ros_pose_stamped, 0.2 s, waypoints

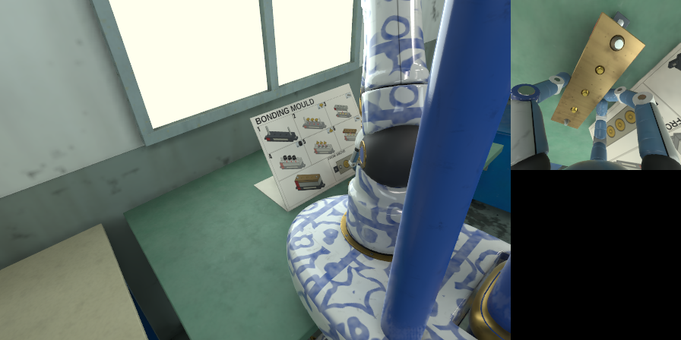R 264 -264 886, -1 -2 -100, 100 1 -1, 44, tips 0 -51 146, 9 17 141, -10 17 142. Base. Camera -137 398 1375, 72 -46 -52, -59 -79 -12
pose: {position: {x: 0.2637, y: -0.2639, z: 0.8858}, orientation: {x: 0.703, y: 0.711, z: -0.012, w: 0.004}}
gripper: {position: 0.0439}
thumb: {thumb_x: 0.0000, thumb_y: -0.0507, thumb_z: 0.1465}
index: {index_x: 0.0093, index_y: 0.0172, index_z: 0.1413}
middle: {middle_x: -0.0096, middle_y: 0.0171, middle_z: 0.1416}
base: {forward: 0.0000, left: 0.0000, turn_left: 0.000}

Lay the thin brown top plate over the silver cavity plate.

pose: {position: {x: 0.2637, y: -0.2639, z: 0.8866}, orientation: {x: 0.704, y: 0.710, z: -0.011, w: 0.005}}
gripper: {position: 0.0476}
thumb: {thumb_x: 0.0000, thumb_y: -0.0522, thumb_z: 0.1464}
index: {index_x: 0.0133, index_y: 0.0172, index_z: 0.1423}
middle: {middle_x: -0.0136, middle_y: 0.0171, middle_z: 0.1426}
base: {forward: 0.0000, left: 0.0001, turn_left: 0.000}
